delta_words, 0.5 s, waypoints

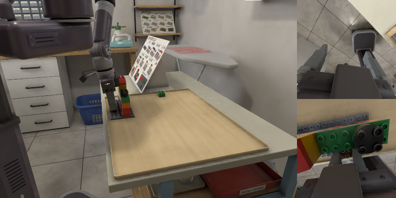R -153 323 751, 12 99 2, 23 -1 -97, 30. L -411 51 1110, 0 100 -1, 68 0 -73, 94. Base. Camera 362, -1 37 93, 100 2 0

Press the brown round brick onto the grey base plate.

R right 1 down 5 near 2 tipaway 0 close 11 L right 0 B500500500
